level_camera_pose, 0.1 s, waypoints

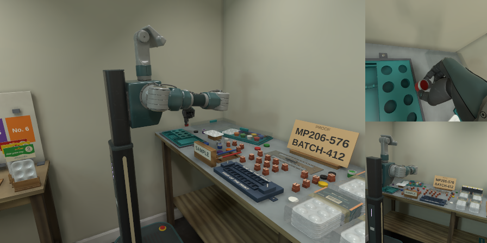R 13 401 1515, 0 100 -1, 25 1 97, 12, tips 15 27 125, 15 66 126, 6 43 67, -10 41 60, -21 40 54. Base. Camera 488, -1 25 97, 100 4 0
R503600629500600499525501597012t500500500i500500500m500500500r500500500l500500500 B500500500

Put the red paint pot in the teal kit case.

R491604642500600500517500599000t500508498i500493498
